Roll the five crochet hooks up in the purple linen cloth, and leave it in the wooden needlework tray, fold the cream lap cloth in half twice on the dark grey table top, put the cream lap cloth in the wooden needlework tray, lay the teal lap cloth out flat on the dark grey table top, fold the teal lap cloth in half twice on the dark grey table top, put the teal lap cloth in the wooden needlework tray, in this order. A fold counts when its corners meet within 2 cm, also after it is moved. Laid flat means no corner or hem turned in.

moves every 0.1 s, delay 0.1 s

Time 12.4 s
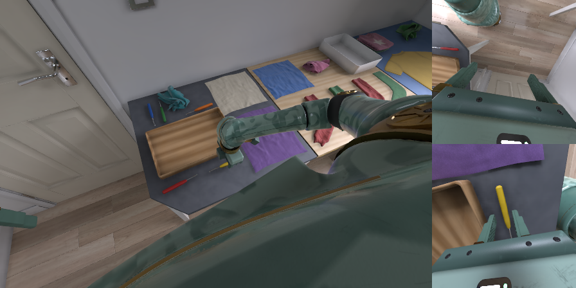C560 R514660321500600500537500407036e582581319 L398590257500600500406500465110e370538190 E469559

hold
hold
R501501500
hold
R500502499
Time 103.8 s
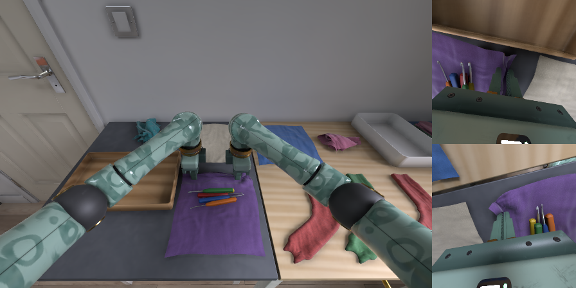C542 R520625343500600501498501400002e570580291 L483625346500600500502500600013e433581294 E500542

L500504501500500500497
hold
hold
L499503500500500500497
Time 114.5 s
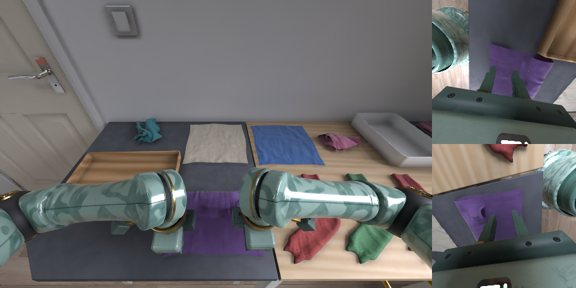C542 R521613291500599513498513401034e590578286 L479613293500599513502487599034e409578288 E500542

R500511493494500500500 L500511494494500500500
R500511495496500500500 L500511495495500500500
R500511496496500500500 L500511496496500500500
R500510497497500500500 L500510497497500500500
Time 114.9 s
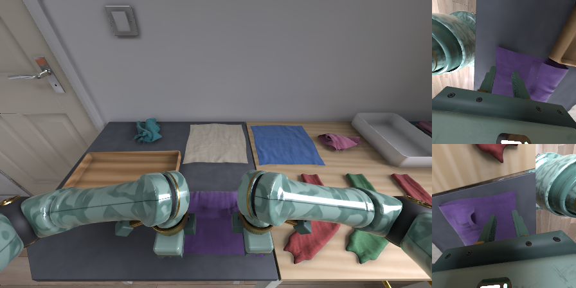C542 R520618288500600504498504400034e590582283 L479618290500600504502496600034e409581286 E500542

R500507497498500500500 L500507498498500500500
R501503498 L500504499
R500501499
R500500500
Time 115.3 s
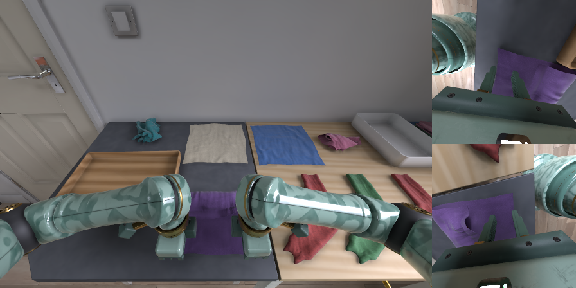C542 R520621287500600500498500400034e590584281 L479621290500600500502500600034e409583284 E500542

hold
hold
R500502499 L500502500
R500505499499500500500 L500504500
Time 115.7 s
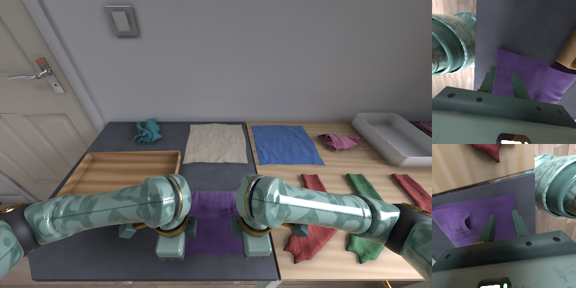C542 R520622287500600500498500400034e590585281 L479622290500600500502500600034e409584284 E500542

R501507499 L500505500
R501506499 L501505501
R500504499
L500501500
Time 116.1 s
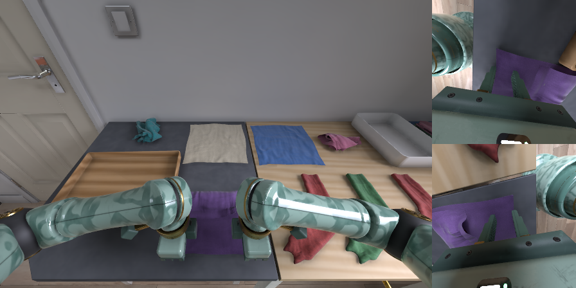C542 R521624287500600499498499400034e590587280 L479624290500600500502500600034e409585283 E500542

hold
hold
hold
R500501500 L500501499
R500502500 L500502499
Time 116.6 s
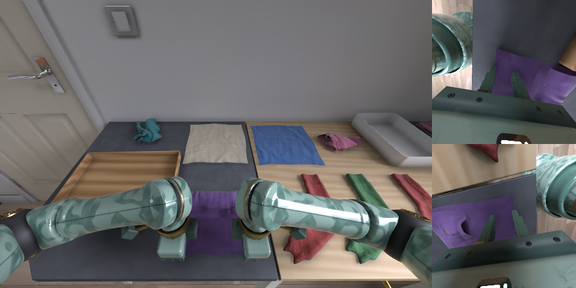C542 R521624287500600500498500400034e590587279 L479624290500600500502500600034e409586283 E500542

R500503499 L500503500
R500503499 L500503500
R500504499 L500504500499500500500
hold
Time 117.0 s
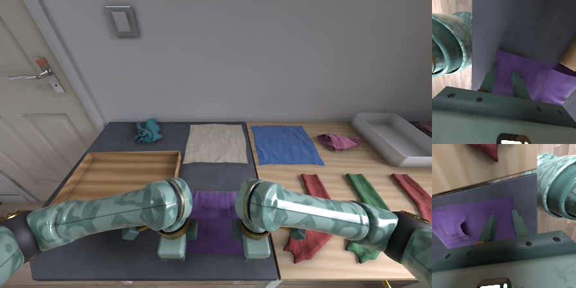C542 R521625287500600500498500400034e590588279 L479625290500600500502500600034e409586283 E500542

L500503500
R500503500
hold
R500503499500500500496 L500502500500500500496
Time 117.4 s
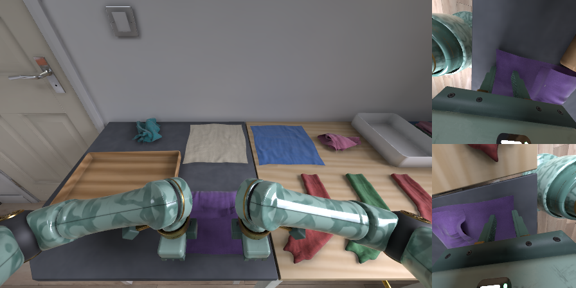C542 R521625287500600499498499400034e590588279 L479625290500600500502500600034e409586283 E500542

hold
L500503499
hold
R501502500501500499495 L500503499499500500496
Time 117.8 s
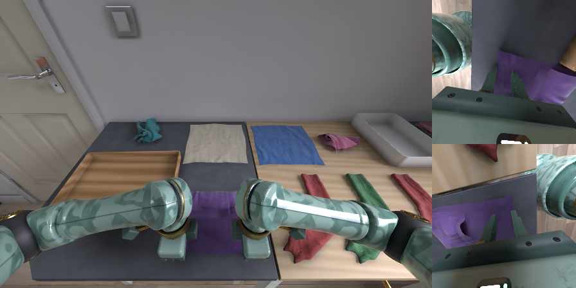C542 R520625287500600499498499400030e590588279 L479625291500600501502499600030e409586283 E500542

hold
R500503501500500500496 L500502499499500500495
R500503501500500500497
R500503501501500500496 L500503500500500500496
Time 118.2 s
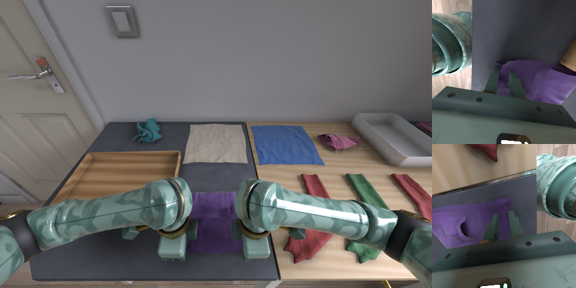C542 R521625287500600499498499400023e590587280 L479625290500600500502500600022e409586283 E500542

hold
R501503500
hold
R501503500500500500496 L499503499499500500495
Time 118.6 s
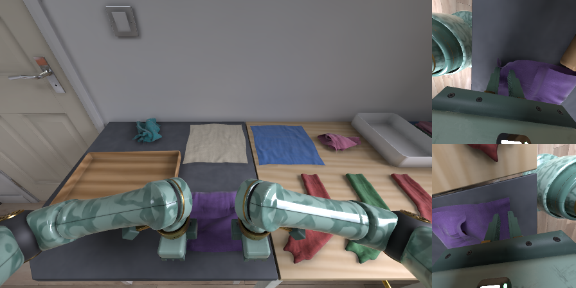C542 R521625287500600500498500400018e590587279 L479625290500600500502500600018e409586283 E500542

hold
R500503500500500499496 L500503500500500500496
hold
R501503501500500500497 L500503499499501501497
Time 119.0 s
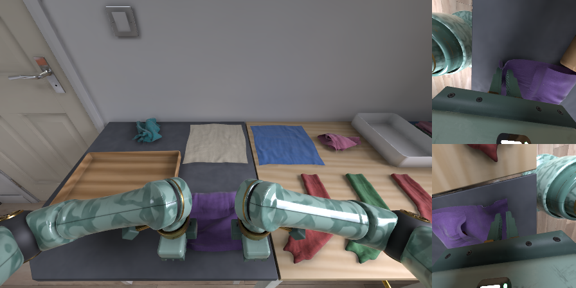C542 R520625287500600499498499400010e590587280 L479625291500600500502500600011e409586283 E500542

hold
R501503500500501500495 L499502500500500500500
L499503500
hold
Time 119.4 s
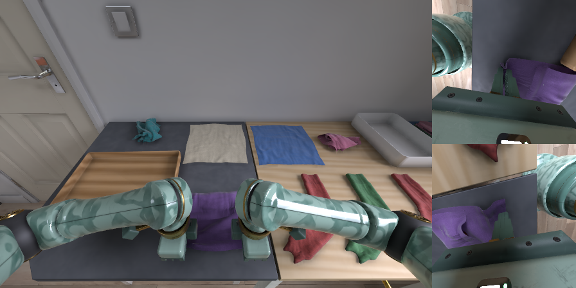C542 R521625287500600499498499400000e590587279 L479625290500600500502500600006e409586283 E500542

L500503500500500500495
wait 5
R500504500
hold
R501503500 L500502500
hold
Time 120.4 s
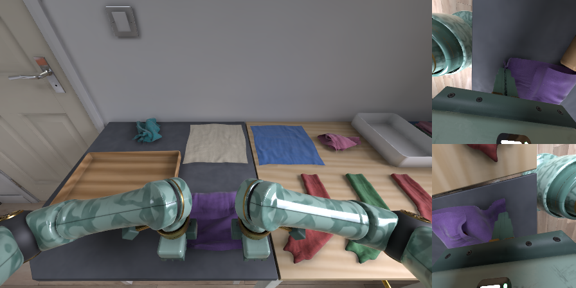C542 R521625287500600499497499400000e590587280 L479625290500600500502500600002e408586283 E500542

hold
R500502500
R500501500
R500500501500499500500
R500498501500499500520
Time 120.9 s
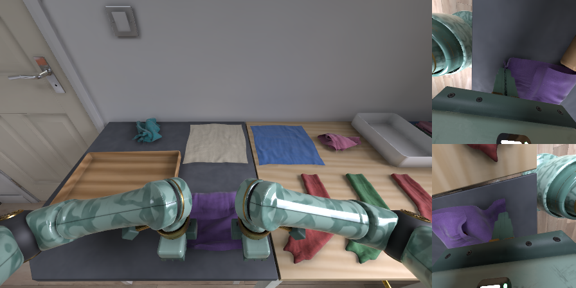C542 R521625287500600499497499400000e590587280 L479625290500600500502500600002e409586283 E500542

R500498502
R500498503500500499527
R500499503
R500500502499500500500
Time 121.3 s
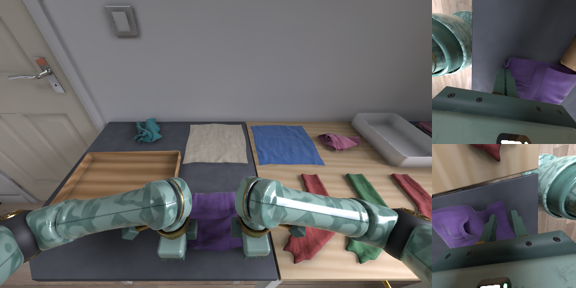C542 R521624288500600499498499400033e590586280 L479625290500600500502500600002e408586283 E500542

hold
hold
hold
R500500502
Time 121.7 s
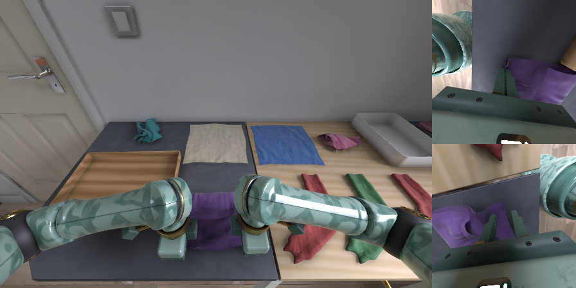C542 R521624289500600498498498400033e590586280 L479625290500600500502500600002e409586283 E500542

R500500504
R500500504501500500500
R500500504
hold
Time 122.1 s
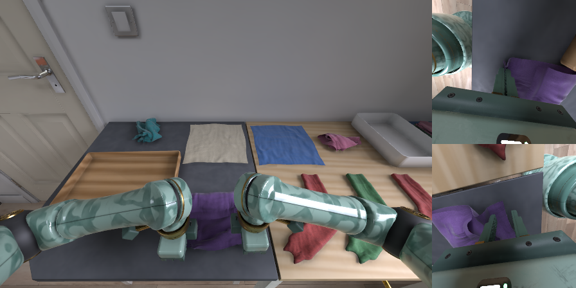C542 R521625290500600499498499400033e590586280 L479625290500600500502500600002e409586283 E500542

hold
hold
R500501500
R500502500
R500503500
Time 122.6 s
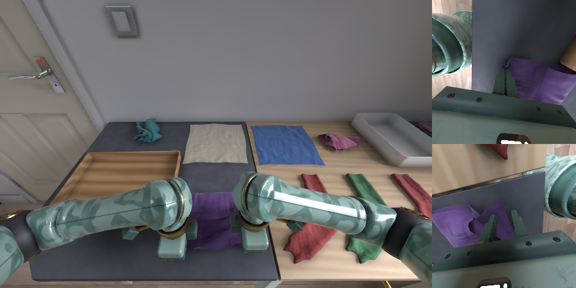C542 R521625291500600499498499400033e589586280 L479625290500600500502500600002e409586283 E500542

R500504500
R500504499
hold
hold
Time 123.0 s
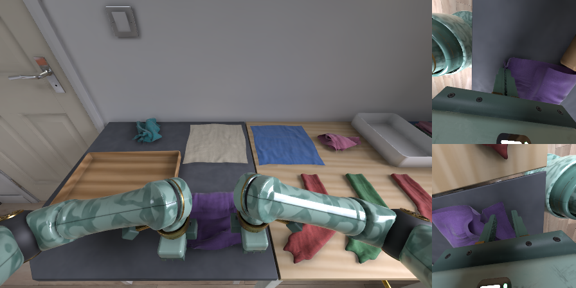C542 R521625291500600500498500400033e589587280 L479625290500600500502500600002e409586283 E500542

hold
R501503499499500500497
hold
R500503498499500500495
hold
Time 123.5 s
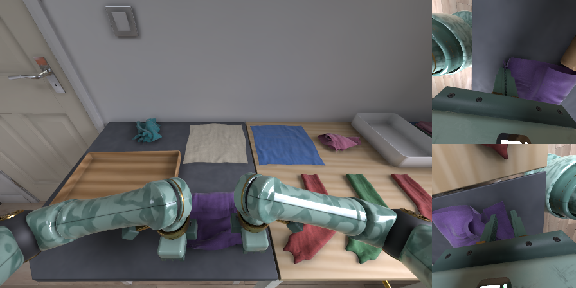C542 R521625291500600500498500400030e590587280 L479625290500600500502500600002e409586283 E500542

R500503497499500500496
hold
R500504497499500500495
hold
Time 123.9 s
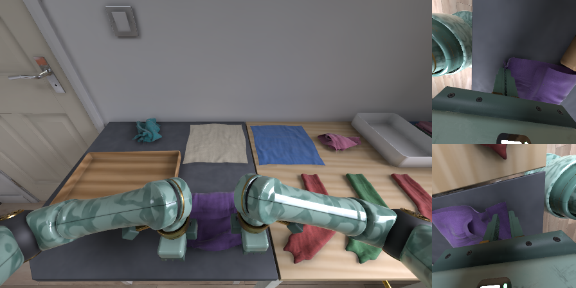C542 R521625290500600500498500400022e590587280 L479625290500600500502500600002e409586283 E500542

R500503497499500500495
hold
hold
R501503498
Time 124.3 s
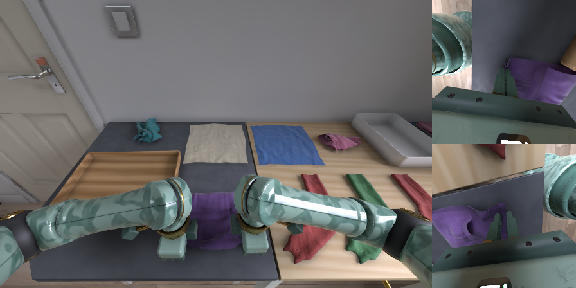C542 R520625290500600500498500400013e590587280 L479625290500600500502500600002e409586283 E500542

R501503498499500500497
R500504497
R500503497499500500497
hold
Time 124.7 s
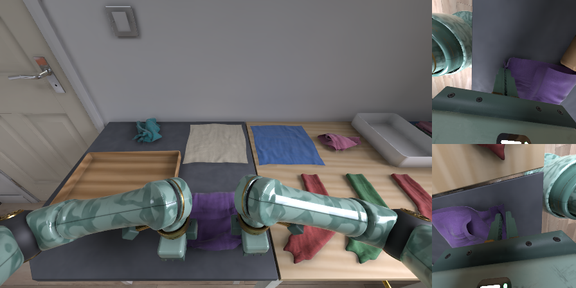C542 R521625290500600500498500400003e590587280 L479625290500600500502500600002e409586283 E500542

R500504498499500500495
R500504497
R500503497
hold
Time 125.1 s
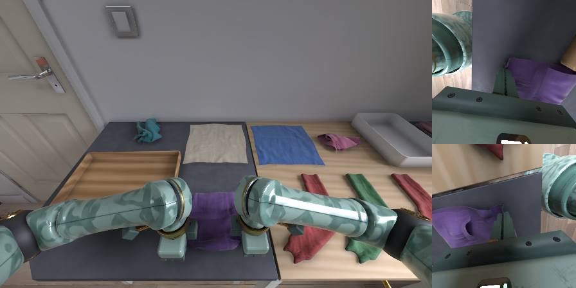C542 R520625289500600500498500400002e590587280 L479625290500600500502500600002e409586283 E500542

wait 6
R501499499 L499499501499500501500
R501495500 L499495502
R500489502 L500490503499500500500
R500485504498500500500 L500486504498500500500
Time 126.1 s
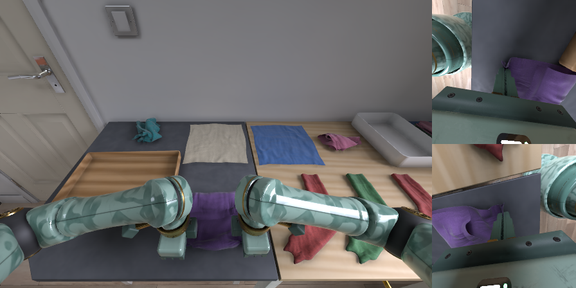C542 R521624289500600499498499400002e590586280 L479624291500600499502501600002e409585283 E500542

R500485506497500501500 L499486507497500500500
R500485508496500501500 L500486509497500500500
R500485508496500500500 L500487509496500500500
R500486509496500500500 L500488510496500500500
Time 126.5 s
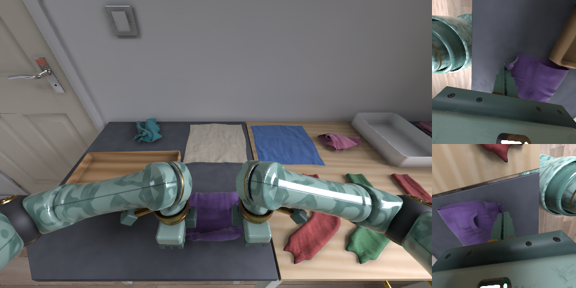C542 R521618291499600495498495400002e590580284 L479618293500600496502504600002e409579287 E500542

R500488510496500500500 L500489511496500500500
R500489511496500500500 L501489511496500500500
R500489512496500500500e496492506 L501490511496500500500
R500489513496500500500e496493505 L500491512496499500500
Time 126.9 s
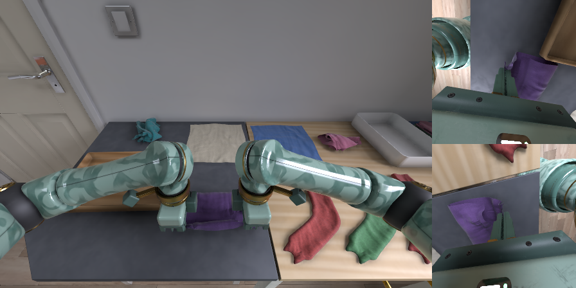C542 R521613296499599489498489401002e590574288 L479613298499599489502511599002e410574291 E500542

R500490513496500500500 L500491513496500500500
R500491513496500500500 L501491513496500500500e506494505
R500492514496500500500 L501492514496500500500e507495505
R500494515496500500500 L500495514496500500500
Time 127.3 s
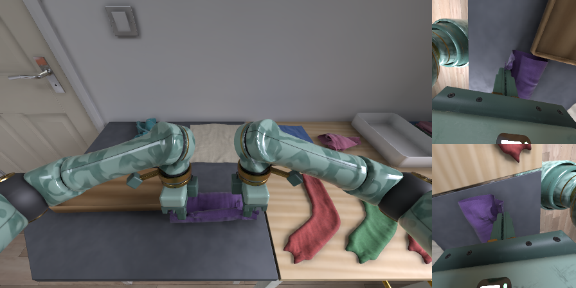C542 R521609302499599483498483402002e588571290 L480609304499599483502517598002e412571293 E500542

R500496515496500500500 L500496514496500500500
R501497515496500500500 L501496515496500500500
R501497515496500500500 L501497515496500500500
R500497516495500500500 L500498515496500500500
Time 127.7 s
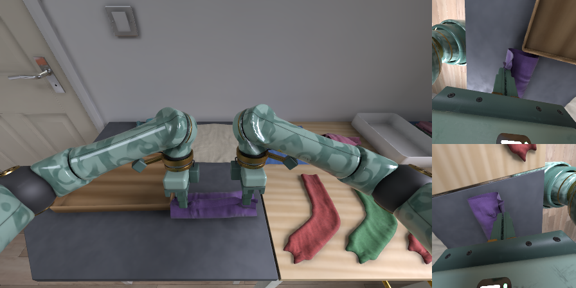C542 R521607309499597476498476403002e586568293 L480607310499597476502524597002e415568296 E500542

R500498515495500500500e493490507 L500498514496500500500
R500500515496500500500e493491506 L500500515496500500500e507491506
R500502515496500500500 L500502514496499500500
R500504514496500500500 L500504514496499500500
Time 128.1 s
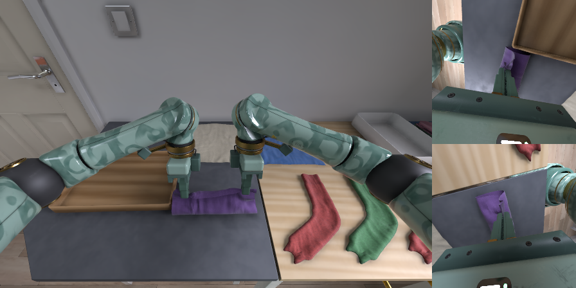C542 R521606315499595469498469405002e582564295 L480607317499595470502530595002e418565298 E500542

R500506514496500500500 L500506514496500500500
R500507514496500500500 L501506514496500500500
R501507514496500500500 L501506514496500500500
R501507513496500500500 L500506513496500500500
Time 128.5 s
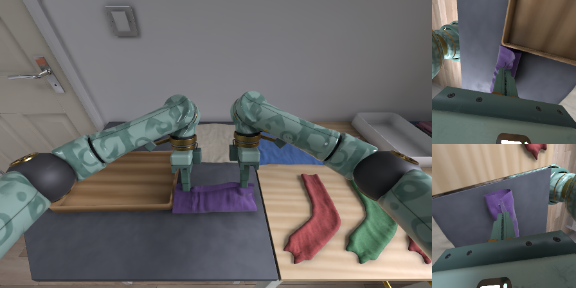C542 R521608322499593463498463407002e577564297 L480609323499593463502537593002e423564299 E500542

R500509511496500500500 L500508511497500500500
R500511510496500500500e485498503 L500510510497500500500
R500512509497500500500 L500511509496500500500
R500512509497500500500 L500512509496500500500
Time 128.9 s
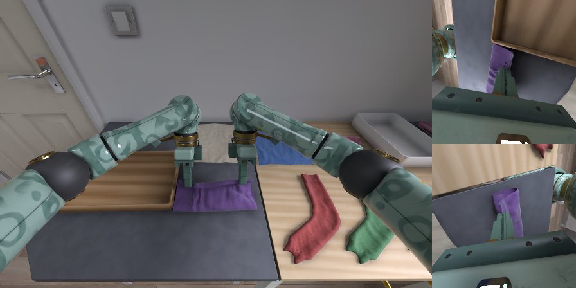C542 R522613328499590456498456410002e571564298 L481613328499590457502543590002e430565300 E500542

R500513508496500500500 L501512508496500500500
R500513507496500499500 L500512508497500500500
R500511506497500499500 L500510507498500500500
R500508504498500500500 L500507504498500500500
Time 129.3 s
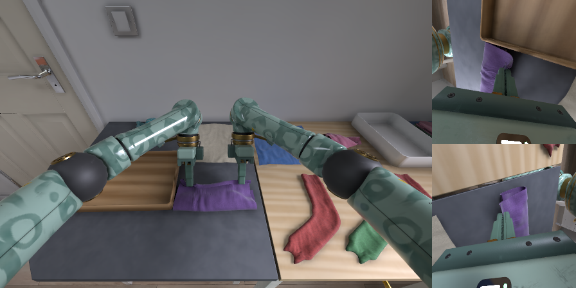C542 R522618332499587451498451413002e562564298 L481618332499587451502549587002e438566300 E500542

L500504502
hold
hold
hold
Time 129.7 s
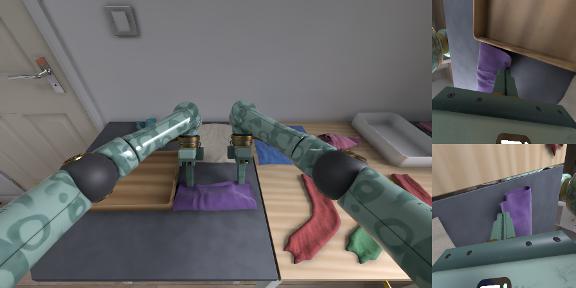C542 R522621333499586450498450414002e558565298 L481620333499586450502550586002e442566300 E500542

R500500501 L500499500
R500500503 L500500502
R499500504501500500500 L500500504501500500500
R500500504 L501500504
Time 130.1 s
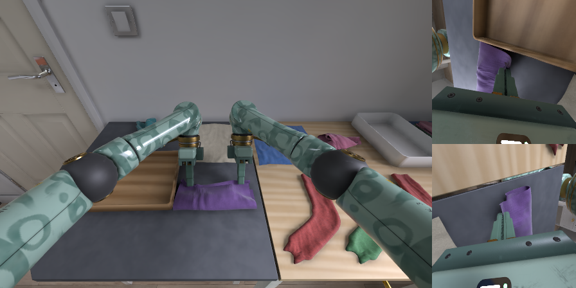C542 R522621334498586450498450414002e557564299 L481621334499586450502550586002e442566300 E500542

R500500505501500499500 L500500504502500500500
R500500505502500499500 L500500505
R499500505 L500500505501500500500
R500500505 L501500504501500500500
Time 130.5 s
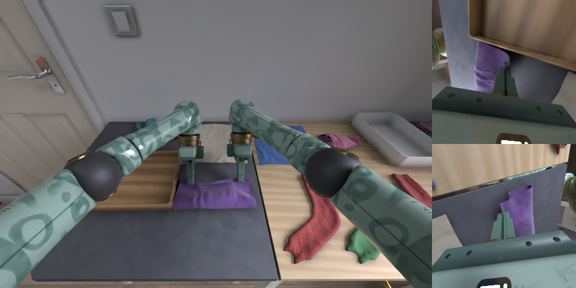C542 R522621336499587451498451413002e555563299 L481621336499587451502549587002e444565300 E500542

R500500504501500500500 L500500504502500500500
R500500503 L499499503
L500499501
hold
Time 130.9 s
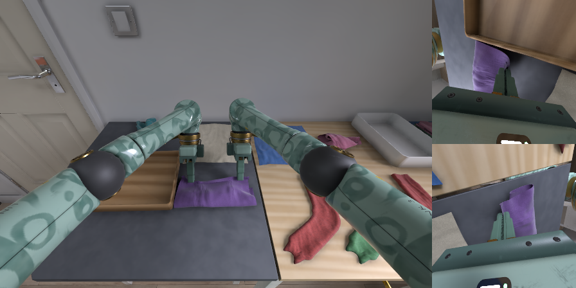C542 R522621338499588453498453412002e551562299 L481621338499588453502547588002e446565301 E500542

R500499500
hold
hold
R500500499500500500510 L500500500500500500510
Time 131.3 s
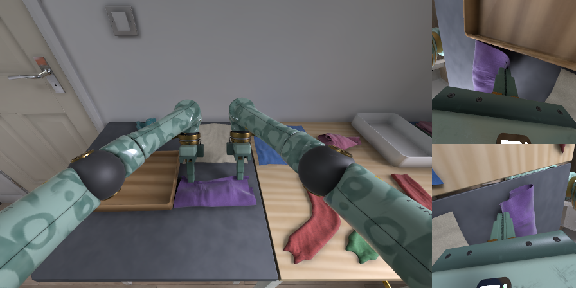C542 R521621338499588453498453412002e551562299 L481621338499588453502547588002e446565301 E500542

hold
hold
hold
hold
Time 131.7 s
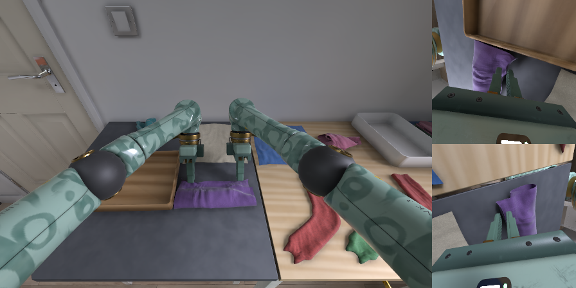C542 R521621338499588453498453412012e551562299 L481621338499588453502547588012e446565300 E500542

R500499500
L500499499
hold
hold
R501498502503500500500 L500498502502500500500
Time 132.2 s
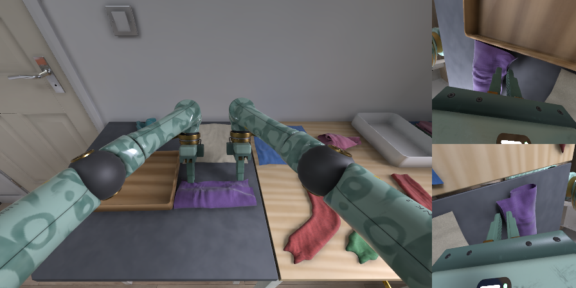C542 R521621338499588453498453412012e550562299 L481621338499588453502547588012e446565301 E500542

R501496505505500500500 L500497506505500500500
R501494507507500500500 L500494508507500500500
R500491508509500500507 L500492508508500499507
R501487505510500501500 L500488506510500500500
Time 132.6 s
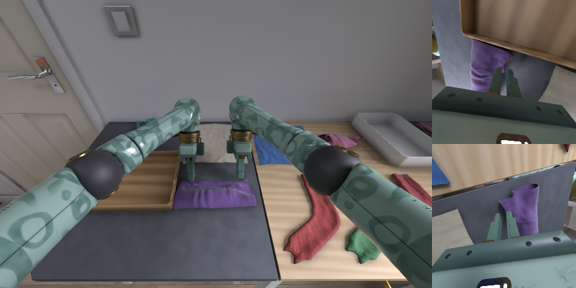C542 R522620340499591458498458409012e555562299 L481620340499591458502542591012e444564301 E500542

R502483502511500501507 L500484503511500500507
R502480500511500500500 L501480501510500500500
R502479499510500500504 L501479500510500500504
R501482499508500500500 L500482500509500500500
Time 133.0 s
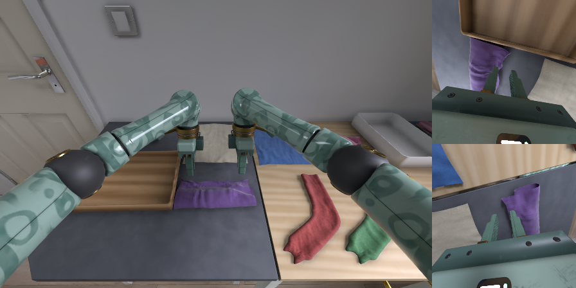C542 R522613342499596473498473404026e566562299 L481613342499596473502527596026e435564301 E500542

R501487499506500500500 L500487500506500500500
R501493499504500500500 L500493500503500500500
hold
hold
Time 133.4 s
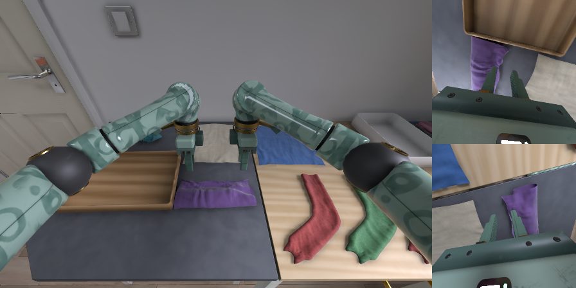C542 R523608341500599483498483401030e573560299 L481608343500599483502517598030e430562301 E500542

hold
R509496497501501500500 L504498495501500500506
R520494494503503500500 L508497491502500500517e499505498
R530492491505505500500 L511497488502500500500
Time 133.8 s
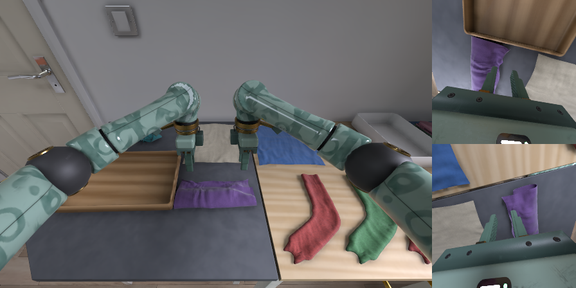C542 R525607341500599484497484401030e575560298 L482608342500599483502517599031e430562301 E500542

R536490489506506500500 L513497487503500500511
R539489488506507500500 L513497486503500500500
R540489488505507499500 L514497485503500500511
R541490487505507499500e539497480 L514497485503500499500
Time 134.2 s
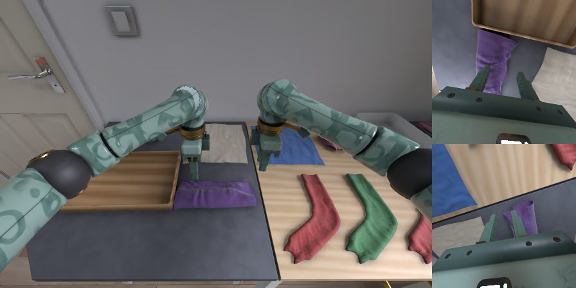C542 R539603336499600493489493401030e592559293 L487606337500599488502512599058e429564300 E500542

R540490484504507500500e538498477 L514497485504501499508
R538490480503508500500 L515499485504500500500
R536490477501508500500 L516501486503500500509
R536491475500508499500 L515503487503500500500
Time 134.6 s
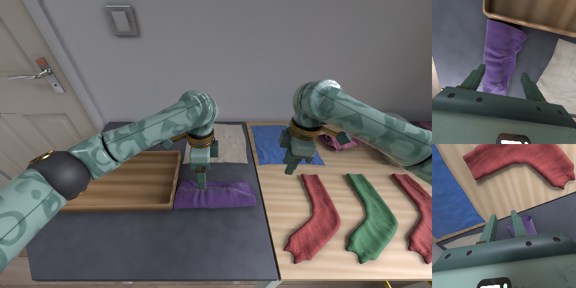C542 R556599329499600500478500402030e609558282 L493606330500600494502506600077e429564300 E500542

R533491476499508499500 L514504488504500500504
R527493480499507500500 L512503489503500500500
R521494484499506500500 L509502491502500500500
R512497491 L505501495
